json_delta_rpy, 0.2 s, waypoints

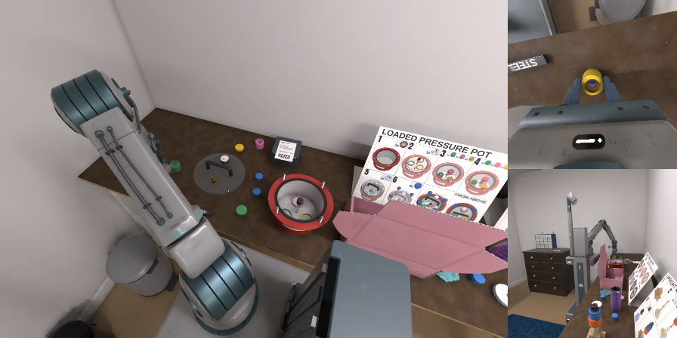R 502 -278 32, 1 0 -100, 100 -5 1, 40. Base. Head -68 50. Camera -32 78 767, 23 -60 -77, -93 -37 1

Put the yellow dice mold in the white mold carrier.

{"arm": {"position": {"x": -0.4, "y": -0.2, "z": -0.2}, "grip": 0.01}, "head": {"pan": 0.2, "tilt": 0.0}}
